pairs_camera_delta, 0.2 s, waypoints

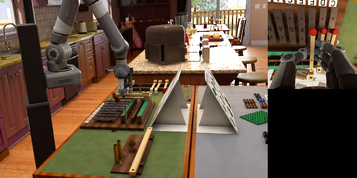R -56 21 1786, 8 94 34, 21 -35 91, 10, tips 0 -18 176, 30 15 178, 0 15 179, -30 15 179. Base. Camera 627, -6 -96 -27

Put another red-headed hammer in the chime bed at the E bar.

position x=+0 y=+4 z=+1 rotation rx=+0.0 ry=+0.0 rz=-0.1 grip=-10 thumb thumb_x=+0 thumb_y=+7 thumb_z=-2 index index_x=+0 index_y=-3 index_z=-1 middle middle_x=+0 middle_y=-3 middle_z=-1 ring ring_x=+0 ring_y=-3 ring_z=-2 | base forward=+0 left=+0 turn_left=+0.0
